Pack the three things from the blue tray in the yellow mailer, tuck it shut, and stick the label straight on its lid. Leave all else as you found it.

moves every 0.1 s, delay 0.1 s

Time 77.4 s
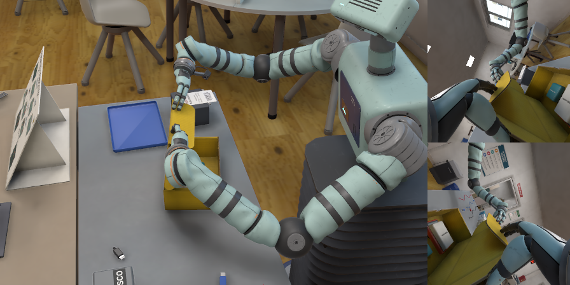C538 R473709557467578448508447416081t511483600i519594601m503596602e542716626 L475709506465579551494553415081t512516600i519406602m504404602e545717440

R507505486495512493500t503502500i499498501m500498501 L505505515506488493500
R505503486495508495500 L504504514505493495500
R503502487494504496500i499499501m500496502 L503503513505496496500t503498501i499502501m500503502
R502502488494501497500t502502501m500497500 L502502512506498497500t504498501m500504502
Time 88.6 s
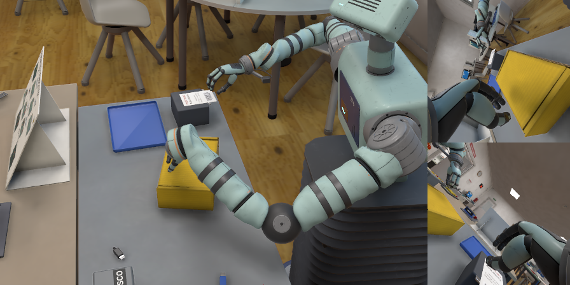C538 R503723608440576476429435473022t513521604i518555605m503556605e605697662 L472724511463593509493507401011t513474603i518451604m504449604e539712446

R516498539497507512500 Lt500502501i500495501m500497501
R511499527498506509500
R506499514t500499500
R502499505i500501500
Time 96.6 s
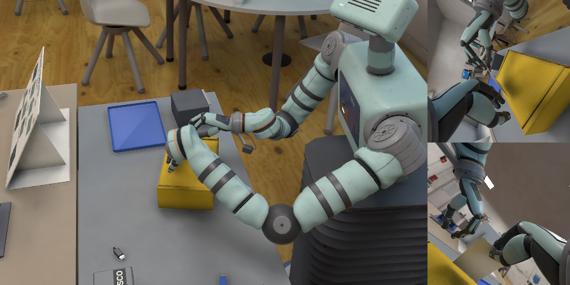C538 R485715532423564504436423507000t513533604i517541605m504543605e559745586 L472724510463593509493507401016t513475604i518446605m504446605e539712446

R510512500 L502500508
R513513500 L503503517
R513514500e509505507 L503506529
R512514500e508504507 L504509537
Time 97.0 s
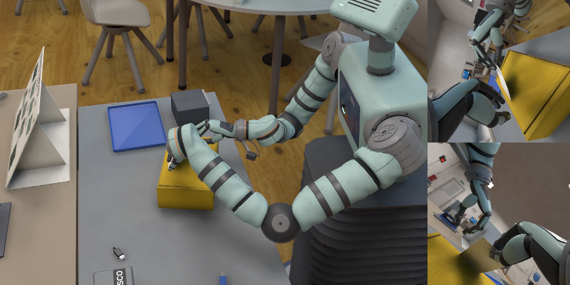C538 R489721532423564504436423508000t513533604i517541605m504543605e564747588 L472725514463593509493507401016t513475604i518446605m504446605e539712448

R510515500e509504506 L504512535
R509516499e509503505 L504515527
R508516499e508503505 L503516515
R506514500 L502516505
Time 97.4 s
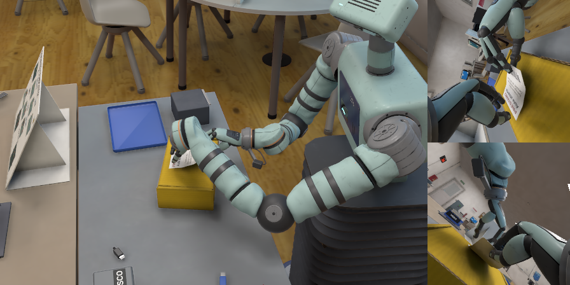C538 R493729532423564504436423508000t513533604i517541605m504543605e568749591 L473730528463593509493507400016t513475604i518446605m504446605e537715457

R503508500 L502512500
L501507499
R501499500 L501505499
hold
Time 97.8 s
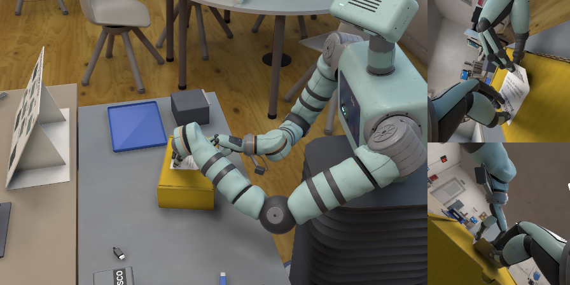C538 R494733531423564504436423508000t513533604i517541605m504543605e570750593 L474736529463592509493507401016t512475604i518446605m504446605e539717458

L500504500
Li500500501
Rt502506498i500496498
Rt501502500i500498500m500499500 Lt502501501
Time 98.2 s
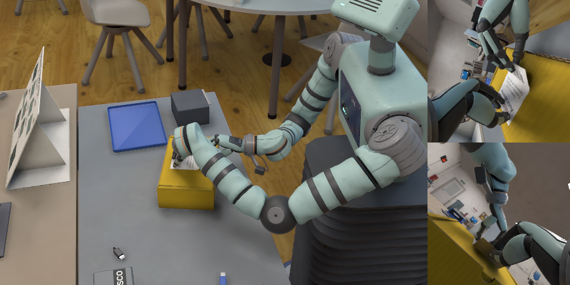C538 R494733531423564504436423508000t513533604i517541605m504543605e570750593 L474736529463592509493507401016t512475604i517446605m504446605e539717458

Rt500499500i500501500m500501500
Rt500499500i500501500m500502500 Li501499501
Rt500498500i500502500m500502500 Lt503501500i501499500
Rt500498500i500503500m500503500
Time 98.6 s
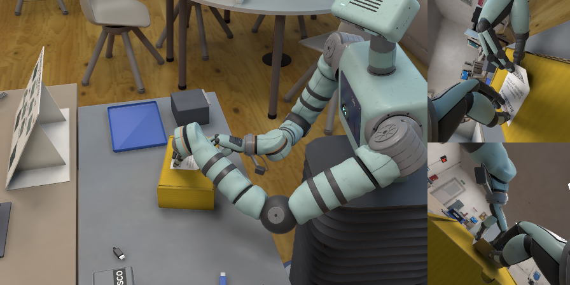C538 R494733531423564504436423508000t513532604i517542605m504544605e570750592 L474736530463592509493507401015t511475605i517447606m504446605e539717458

Rt500494500i500508500m500507500 Lt503501500
Rt500490500i500510500m500509500
Rt500489500i500509500
Rt500491500 Lt504501501i501499501
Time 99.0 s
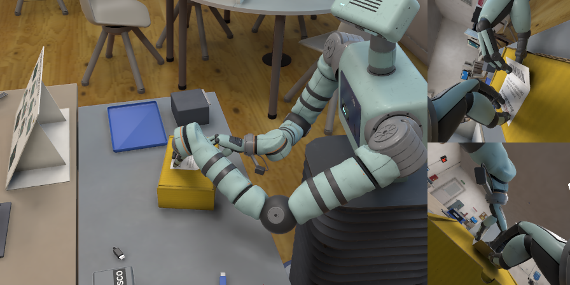C538 R494733531424564504436423508011t513526604i517549605m504550605e570750592 L474736530463592509493507401016t512475604i518447605m504446605e539717458

R502498500t500494500m499502500
R507498500 L500503499
R512497499t500498500 L500503499i500498500
R515497499t499500500
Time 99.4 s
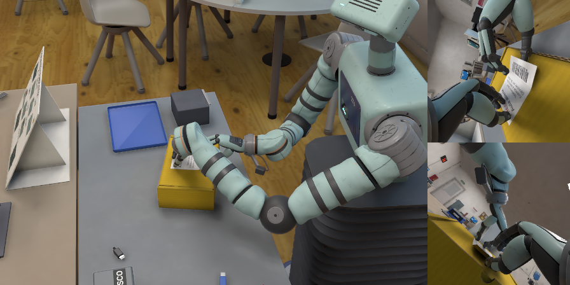C538 R495733531423564504436423508024t513518604i517555605m503554605e571750593 L474735530463592509493507401015t514474605i518447606m504446605e539717458

R517497499
R520496499t498502500 Lt499506501
R522496499t500504500e510503499 Lt499507501i500501500
R528495498t500506500e513504499
